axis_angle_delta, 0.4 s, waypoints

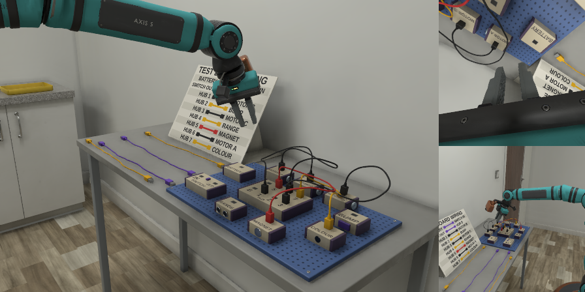R 658 -462 947, 35 -21 -91, -22 93 -30, 22. Camera -285 -760 1199, 88 35 -31, 37 -93 0

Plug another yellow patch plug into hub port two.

position: 6.9 7.8 -1.5; rotation: -0.19 0.76 0.62 29.4; gripper: 2.1
